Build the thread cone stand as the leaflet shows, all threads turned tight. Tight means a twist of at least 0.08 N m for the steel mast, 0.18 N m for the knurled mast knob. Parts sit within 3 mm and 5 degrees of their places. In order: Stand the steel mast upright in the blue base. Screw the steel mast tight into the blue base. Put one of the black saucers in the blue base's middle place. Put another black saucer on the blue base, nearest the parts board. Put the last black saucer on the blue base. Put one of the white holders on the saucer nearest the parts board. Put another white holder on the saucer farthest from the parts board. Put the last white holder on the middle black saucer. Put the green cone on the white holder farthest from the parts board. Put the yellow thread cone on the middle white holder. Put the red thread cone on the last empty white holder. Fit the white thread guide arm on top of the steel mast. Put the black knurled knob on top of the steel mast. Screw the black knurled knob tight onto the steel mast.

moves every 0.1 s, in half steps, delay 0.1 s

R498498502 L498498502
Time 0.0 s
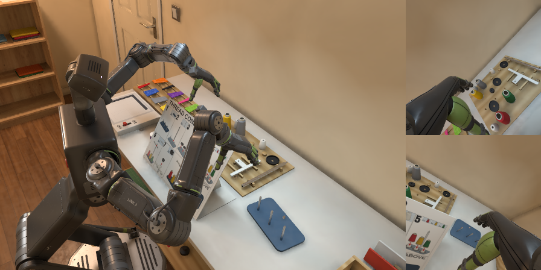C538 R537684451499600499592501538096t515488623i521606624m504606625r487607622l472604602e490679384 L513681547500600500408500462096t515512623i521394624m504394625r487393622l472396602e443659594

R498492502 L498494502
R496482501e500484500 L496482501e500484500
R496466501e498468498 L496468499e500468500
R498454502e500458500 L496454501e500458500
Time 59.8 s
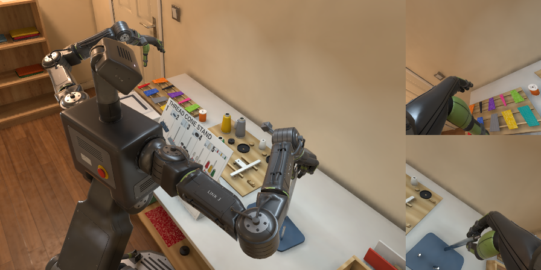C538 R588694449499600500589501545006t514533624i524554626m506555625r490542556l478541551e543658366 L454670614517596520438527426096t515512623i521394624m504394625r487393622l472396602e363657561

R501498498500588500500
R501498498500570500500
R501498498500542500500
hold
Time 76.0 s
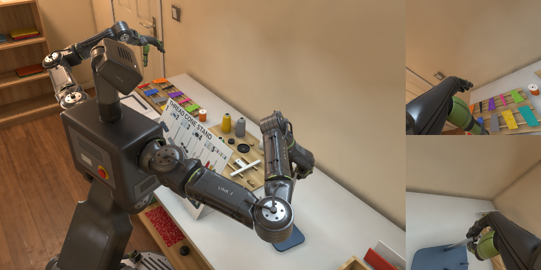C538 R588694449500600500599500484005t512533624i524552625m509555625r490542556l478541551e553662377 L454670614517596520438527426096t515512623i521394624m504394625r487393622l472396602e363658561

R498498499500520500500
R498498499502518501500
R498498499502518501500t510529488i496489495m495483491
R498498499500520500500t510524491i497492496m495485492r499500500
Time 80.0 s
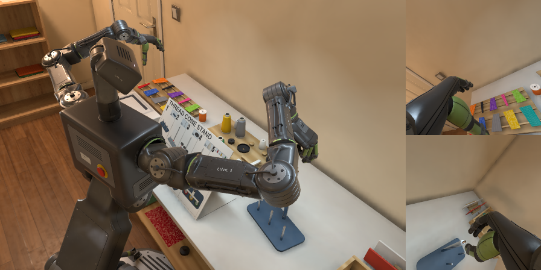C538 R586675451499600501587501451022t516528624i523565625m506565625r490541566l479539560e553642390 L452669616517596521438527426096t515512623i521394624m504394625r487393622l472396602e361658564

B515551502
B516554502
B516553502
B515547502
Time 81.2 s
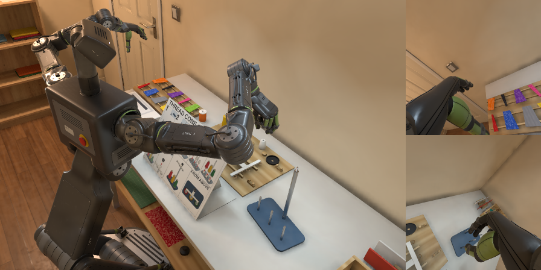C538 R564674486500600500587500451022t516528624i523565625m506565625r490541566l479539560e531642424 L429669650517596521439527426096t515512623i521394624m504394625r487393622l472396602e337657597

hold
hold
hold
hold
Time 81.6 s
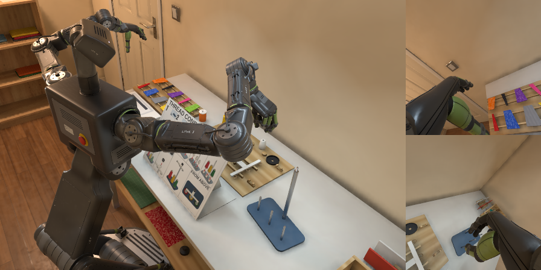C538 R563674487500600500588500452022t516528624i523565625m506565625r490541566l479539560e531642425 L428670651517596520439527425096t515512623i521394624m504394625r487393622l472396602e337658597

hold
R498520518500498500500t499488500i500512500m500512500e508500515
R497542543500496500500t499478500i500521500m500522500e514496530
R494562563500494500500t500481500i500519500
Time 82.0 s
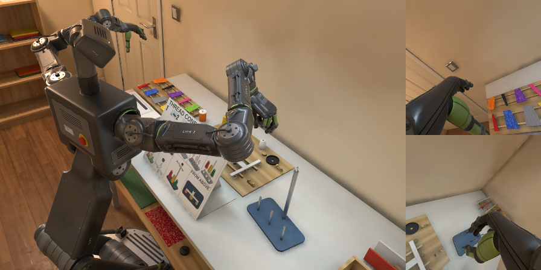C538 R563677489500600500588500453036t515521625i524572626m506572625r490541566l479539560e531642426 L428670651517596521439527426096t515512623i521394624m504394625r487393622l472396602e337657597

R495572576500494500500
R495580582500492500500
R494584584502492501500
R494584584503492499500
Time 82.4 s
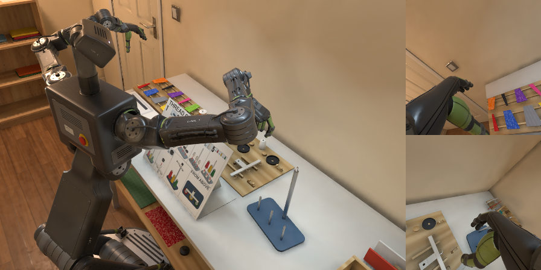C538 R562694506500600499590500457065t515506625i524587625m506587625r490540566l479539560e535639439 L428670651517596521439527425096t515512623i521394624m504394625r487393622l472396602e337658597

R496582583503492499500e519516590
R496582585502492501500
R496584585502492501500e512536592
R496584585503490499500e509550591
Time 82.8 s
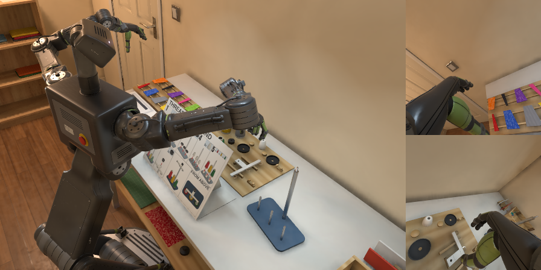C538 R561712525499600499593500463066t515506625i524587625m506587625r490540566l479539560e539641458 L428670651517596521439527425096t515512623i521394624m504394625r487393622l472396602e337657597

R496584583503490499500e501548589
R496580578503492499500
R497574568501494498500
R497566543
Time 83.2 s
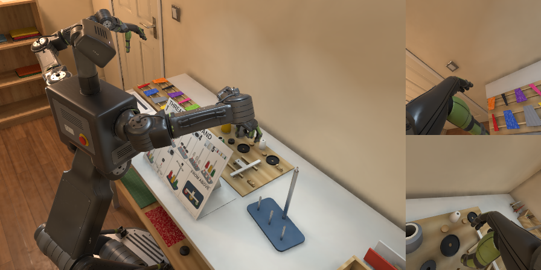C538 R560731543500600500595500469066t515506625i524587625m506587625r490540566l479539560e540651478 L428670651517596521439527425096t515512623i521394624m504394625r487393622l472396602e337658597

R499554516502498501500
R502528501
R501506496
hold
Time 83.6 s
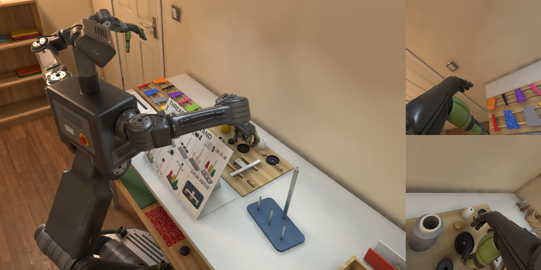C538 R560740547499600500595501470066t515506625i524587625m506587625r490540566l479539560e538658486 L428670651517596520439527425096t515512623i521394624m504394625r487393622l472396602e337658597

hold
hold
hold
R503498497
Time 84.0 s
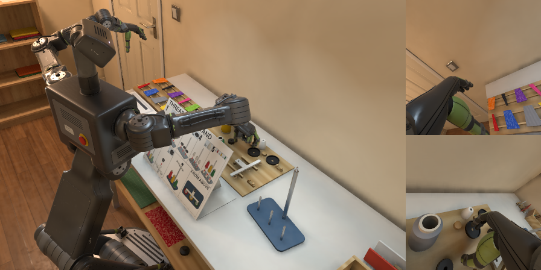C538 R560740547499600500595501470066t515506625i524587625m506587625r490540566l479539560e538658486 L428670651517596521439527425096t515512623i521394624m504394625r487393622l472396602e337658597

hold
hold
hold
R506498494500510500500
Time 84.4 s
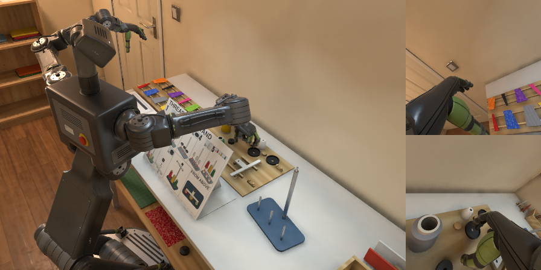C538 R560740547499600500595501470066t515506625i524587625m506587625r490540566l479539560e539658485 L428670651517596520439527425096t515512623i521394624m504394625r487393622l472396602e337658597

R512498489500522500500
R519498487501532498500e494504519
R522498484500538500500
R525498481500546500500
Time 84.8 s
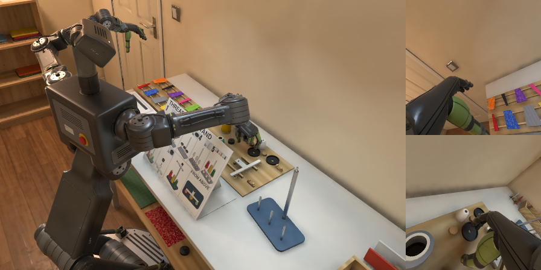C538 R564740545500600500588500453066t515506625i524587625m506587625r490540566l479539560e538659487 L428670651517596521439527425096t515512623i521394624m504394625r487393622l472396602e337657597

R527498481500550500500
R525498481500546500500
R520498483500538500500
R517498487500528500500
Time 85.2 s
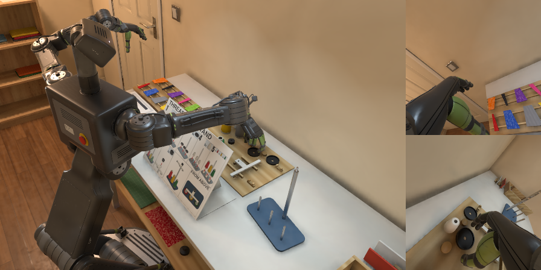C538 R569740542500600500567500426066t515506625i524587625m506587625r490540566l479539560e537662491 L428670651517596520439527425096t515512623i521394624m504394625r487393622l472396602e337657597

R512496489500520500500
R506498494500512500500
hold
hold
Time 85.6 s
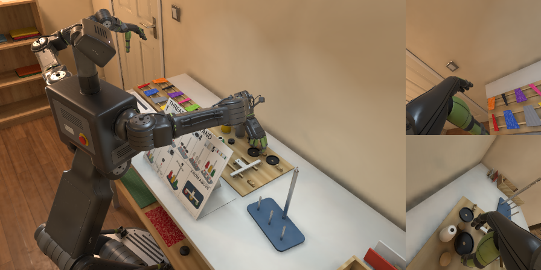C538 R571740541500600500557500418066t515506625i524587625m506587625r490540566l479539560e536664493 L428670651517596521439527425096t515512623i521394624m504394625r487393622l472396602e337657597

hold
R499514497
R499532497e494516513
R498536499e492518518
